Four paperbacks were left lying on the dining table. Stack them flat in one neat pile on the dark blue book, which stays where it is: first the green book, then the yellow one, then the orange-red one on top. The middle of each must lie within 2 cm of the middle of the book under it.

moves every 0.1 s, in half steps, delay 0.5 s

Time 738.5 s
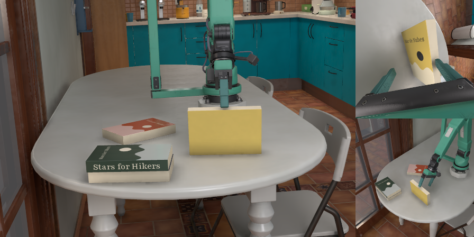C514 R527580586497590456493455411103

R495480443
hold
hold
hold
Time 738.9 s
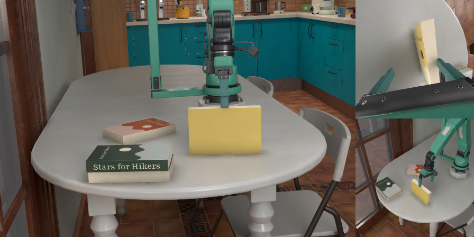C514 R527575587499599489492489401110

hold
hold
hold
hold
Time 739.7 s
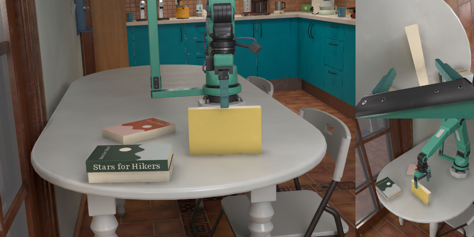C514 R527573580500600500492500400102

R499546493500500500500
R500534497500500500460
R500518500500500500460
R500508500500500500460
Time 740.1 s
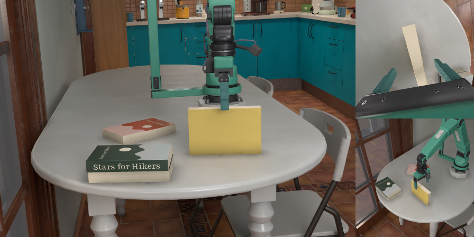C514 R526575578500600500492500400088

R500504500500500500472
hold
hold
R500502500500502500500
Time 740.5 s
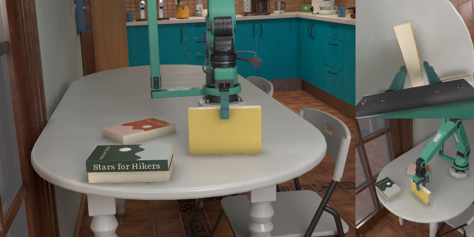C514 R526581576500600500492500400035

R500502500500514500500
R500500500500528500500
R501502502500552500500
R500504503499570498500
R500504500486582499500
R499502498475586497500
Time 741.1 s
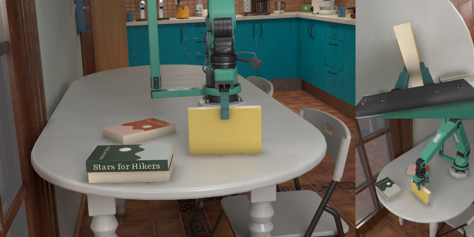C514 R526582576500600500492500400028

R500502497469590494500
R502504499470590491500
R504504499474590487500
R503502500477590485500
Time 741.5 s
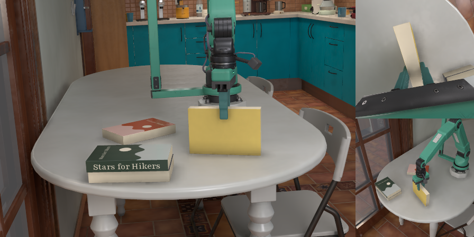C514 R527582576500600500472500404028

R503502497479590481500
R500500497478590479500
R502502496477588478500
R503502497477586475500
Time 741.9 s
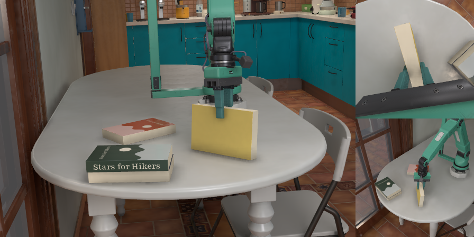C514 R526581575499599486433489427028

R504500499480586472500
R502494499485582471500
R500466497484570474500
R494434492481556479500
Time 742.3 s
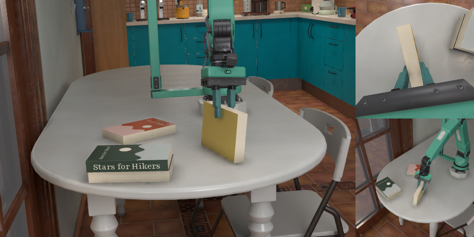C514 R526582575498597475406490467028

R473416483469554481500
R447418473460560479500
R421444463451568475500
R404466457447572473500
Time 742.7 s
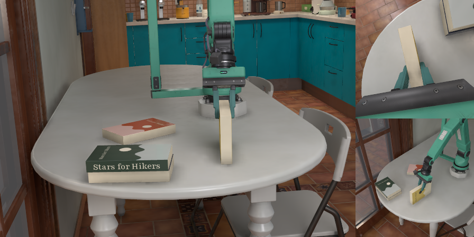C514 R526582575498594466401502512028

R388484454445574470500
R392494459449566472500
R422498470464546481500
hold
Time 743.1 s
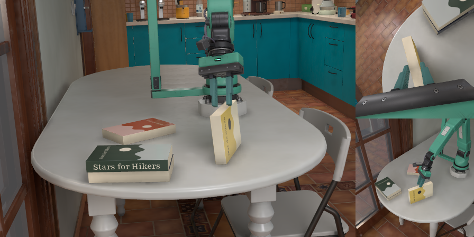C514 R523572573496589454410517541029

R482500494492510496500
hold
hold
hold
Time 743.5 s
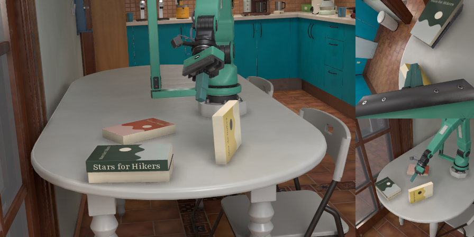C514 R508568566487574435435543563000

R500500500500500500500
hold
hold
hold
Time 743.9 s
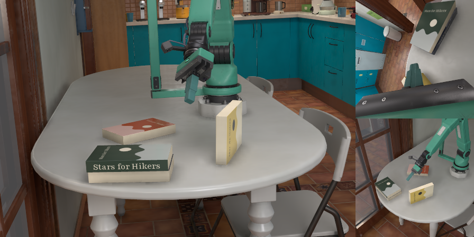C514 R503567564483569430444552565000

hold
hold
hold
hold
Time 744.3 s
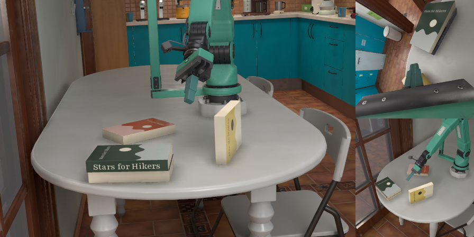C514 R503568564483569430444552565000

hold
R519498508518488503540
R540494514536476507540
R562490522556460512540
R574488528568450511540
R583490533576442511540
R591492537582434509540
